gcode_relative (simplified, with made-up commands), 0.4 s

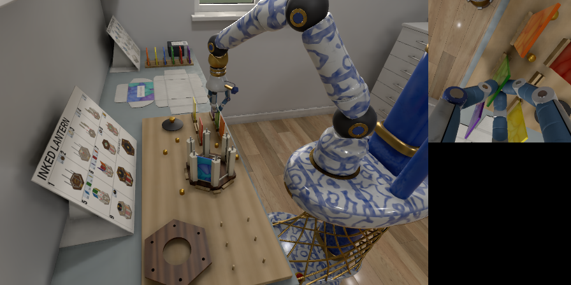R 391 -340 120, -2 0 -100, 100 3 -2, 6, tips 0 -11 147, 10 6 146, -8 6 147. Base. Camera 584 487 639, -17 -75 -64, -98 19 3

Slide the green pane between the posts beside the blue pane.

G91 G1 X0.0 Y0.0 Z14.6 A0.0 B0.0 C0.0 S4.9
M100 (thumb) 0.0 13.7 -7.8
M100 (index) -14.2 -9.3 -9.9
M100 (middle) 15.4 -9.0 -10.8
